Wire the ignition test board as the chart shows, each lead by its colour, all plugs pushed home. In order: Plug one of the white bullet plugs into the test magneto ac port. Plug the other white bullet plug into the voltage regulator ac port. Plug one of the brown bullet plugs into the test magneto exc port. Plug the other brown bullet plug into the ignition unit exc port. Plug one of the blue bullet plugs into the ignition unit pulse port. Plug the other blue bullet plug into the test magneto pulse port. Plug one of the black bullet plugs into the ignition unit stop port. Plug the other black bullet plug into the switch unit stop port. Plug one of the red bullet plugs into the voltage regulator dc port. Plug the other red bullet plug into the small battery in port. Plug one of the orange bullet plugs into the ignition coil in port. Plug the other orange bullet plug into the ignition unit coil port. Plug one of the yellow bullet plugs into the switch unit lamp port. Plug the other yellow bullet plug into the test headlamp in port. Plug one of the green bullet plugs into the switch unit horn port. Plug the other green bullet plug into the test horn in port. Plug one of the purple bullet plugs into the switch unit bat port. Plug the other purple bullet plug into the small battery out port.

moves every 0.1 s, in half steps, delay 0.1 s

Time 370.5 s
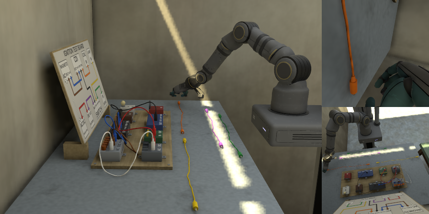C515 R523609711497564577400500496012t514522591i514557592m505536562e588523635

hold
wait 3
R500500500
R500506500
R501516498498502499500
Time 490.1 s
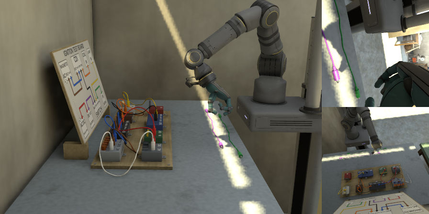C515 R553588553496587450597515519013t515521591i514557592m505536562e593503592

R571578422452516474500
R556596438456516477500
R540606456462514481500
R523592475474510488500
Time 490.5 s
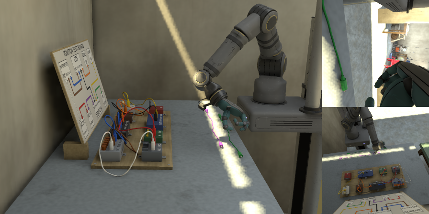C515 R565600538502571429600503507013t515521591i514557592m505536562e591508588

R512570489
R505540496
R502520501
hold
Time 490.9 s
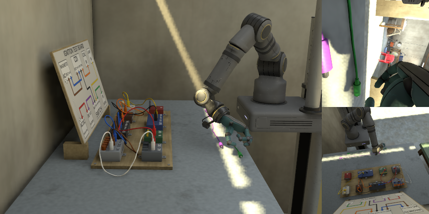C515 R568610535503564424600500503013t515521591i514557592m505536562e585515584

hold
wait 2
R500508500500502500500
R500518500
R498526499500504500500
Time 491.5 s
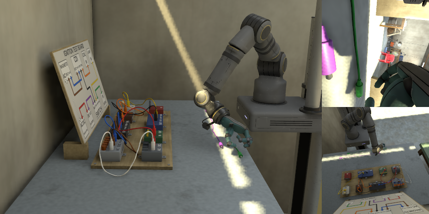C515 R568611535502564424600500503013t515521591i514557592m505536562e585516584

R498528499500504500500
R500526500e496520488
R500522500
R499516502500502500500
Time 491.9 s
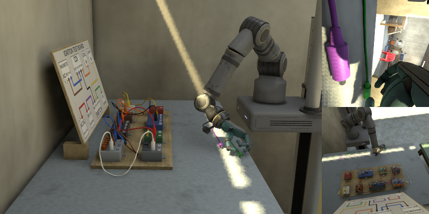C515 R567615535501564424600500501013t515521591i514557592m505536562e583519582

R501512503
hold
hold
hold
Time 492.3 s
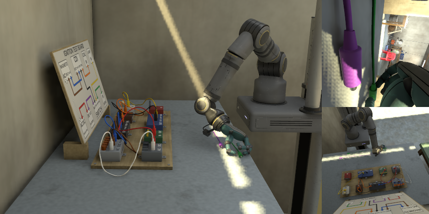C515 R568618535500565424600500500013t515521591i514557592m505536562e583520581

R499500502
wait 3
Rt500503500i501497500
Rt500505500i501494500
R499498502
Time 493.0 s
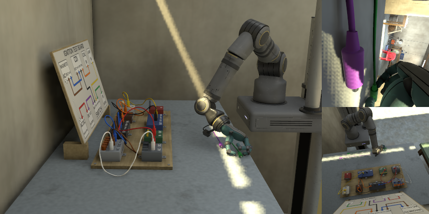C515 R568618535500565424600500500011t515523591i515555592m505536562e583521581

Ri501494500
Rt500502500i501494500
Ri501494500
Rt500500499i500497498
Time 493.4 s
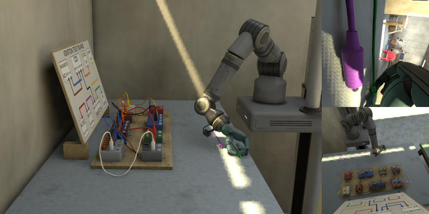C515 R567618535500565424600500500004t515526591i516549593m505536562e583521581

Rt501507496i501493495m500500498
Rt501513492i502489491m500500497
Rt501514492i502488491
Rt501509495i502491494m500500497
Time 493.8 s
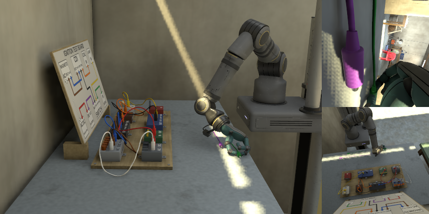C515 R567618535500565424600500500003t515527590i516548591m505536560e583521581

Rt500505498i500495497
Rt501505498i499494497m500500497
Rt501507497i498493496
Rt501505498i500494497m500500497
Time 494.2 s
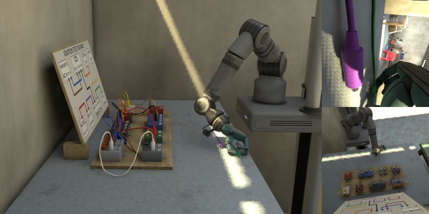C515 R567618535500565424600500500003t514527590i516548592m505536557e583521581

Ri501495497
Rm500500498
Rt501505498m500501498
hold
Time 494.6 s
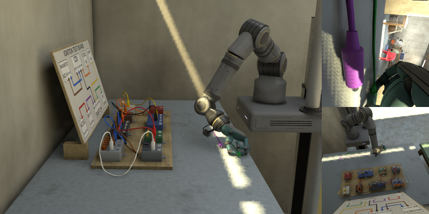C515 R567618535500565424600500500003t515527590i516548592m505537554e583521581

Rt501507498i501492497
hold
Rt501509497i502491496
Rt501510495i502491494
